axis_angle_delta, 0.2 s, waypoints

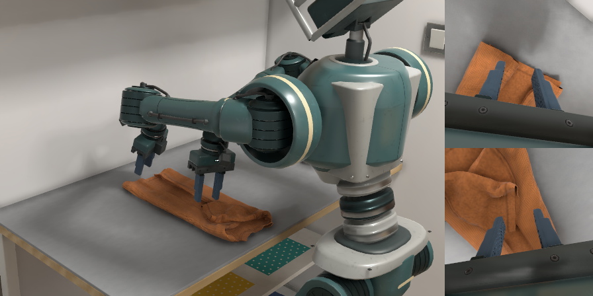R 348 109 851, 4 10 -99, 20 97 11, 43. L 621 105 839, 36 -2 -93, 33 -93 14, 41. Base. Camera -683 1073 1545, 66 -65 -37, -69 -72 4

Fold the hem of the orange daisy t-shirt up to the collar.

right position: 1.2 -1.5 0.9; rotation: 0.14 0.13 -0.98 5.5
left position: -0.2 0.7 0.7; rotation: -0.61 0.35 0.71 7.8; gripper: 4.2
base: 0.0 0.0 0.0
